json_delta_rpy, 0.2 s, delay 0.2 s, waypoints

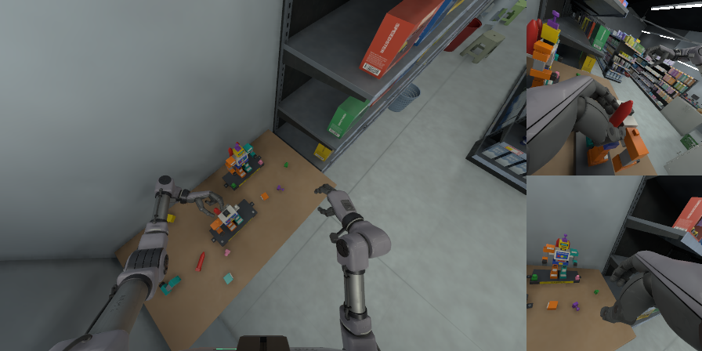R 404 -214 331, 31 29 -90, 94 7 34, 50, tips 15 15 124, 23 79 125, 5 79 125, -11 40 66, -27 37 60. L 392 208 205, -67 -64 -38, -68 73 -3, 33, tips 15 -23 124, 23 -71 125, 5 -71 125, -11 -41 62, -27 -38 58. Base. Head 0 66. Camera 219 0 980, 41 0 -91, 0 -100 0

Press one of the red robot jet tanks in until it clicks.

{"right": {"position": {"x": -0.4, "y": -0.1, "z": 0.1}, "rotation": {"roll": -0.4, "pitch": 0.4, "yaw": 0.3}, "thumb": {"thumb_x": 0.1, "thumb_y": -0.3, "thumb_z": 0.0}, "index": {"index_x": -0.5, "index_y": 0.2, "index_z": 0.0}, "ring": {"ring_x": -0.2, "ring_y": -0.1, "ring_z": -0.9}, "little": {"little_x": -0.2, "little_y": -0.1, "little_z": -0.9}}, "left": {"position": {"x": -0.4, "y": -1.1, "z": 50.2}, "rotation": {"roll": 4.8, "pitch": -6.2, "yaw": -1.7}, "thumb": {"thumb_x": 0.1, "thumb_y": 0.7, "thumb_z": 0.0}, "index": {"index_x": -0.2, "index_y": -0.4, "index_z": 0.0}, "middle": {"middle_x": 0.0, "middle_y": -0.4, "middle_z": 0.0}, "ring": {"ring_x": 0.1, "ring_y": 1.3, "ring_z": 3.2}, "little": {"little_x": 0.0, "little_y": -0.1, "little_z": 1.4}}, "base": {"forward": -0.1, "left": 1.0, "turn_left": 0.0}}
